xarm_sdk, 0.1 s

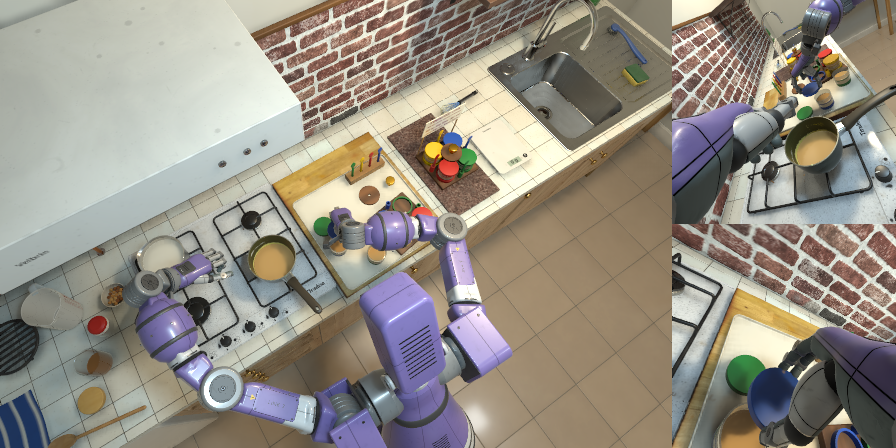R 567 -90 127, 1 0 -100, 96 -28 1, 67, tips 15 7 125, 25 88 125, 6 89 125, -10 43 56. L 558 333 300, 0 -10 -100, -31 95 -9, 0, tips 65 -95 80, 23 -80 105, 5 -84 111, -13 -79 106. Base. Camera 114 193 1411, 34 -20 -92, -51 -86 1
right.set_servo_cartesian([567.1, -90.2, 127.0, 179.3, -0.3, 73.6])
right.set_gripper_position(590)
right.move_thumb(15.1, 6.9, 124.5)
right.move_index(24.8, 88.1, 125.4)
right.move_middle(6.2, 88.9, 125.0)
right.move_ring(-10.0, 43.0, 55.6)
left.set_servo_cartesian([557.6, 332.7, 300.3, -174.7, -1.6, -161.8])
left.set_gripper_position(0)
left.move_thumb(64.9, -95.2, 80.0)
left.move_index(22.8, -80.1, 104.7)
left.move_middle(4.9, -84.0, 110.8)
left.move_ring(-13.3, -78.5, 105.8)
base.move(0.0, 0.0, 0.0)

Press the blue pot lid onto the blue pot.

right.set_servo_cartesian([537.2, -75.3, 117.9, 179.7, 0.0, 74.6])
right.set_gripper_position(455)
right.move_thumb(18.2, 51.8, 113.5)
right.move_index(22.1, 64.1, 123.3)
right.move_middle(6.4, 66.8, 121.0)
right.move_ring(-9.9, 42.6, 55.8)
left.set_servo_cartesian([557.5, 332.9, 300.2, -174.7, -1.6, -161.8])
left.move_thumb(64.9, -95.2, 79.9)
left.move_index(22.6, -80.6, 105.1)
left.move_middle(4.9, -84.6, 111.1)
left.move_ring(-13.6, -78.2, 106.2)
base.move(-0.1, -0.1, 0.0)
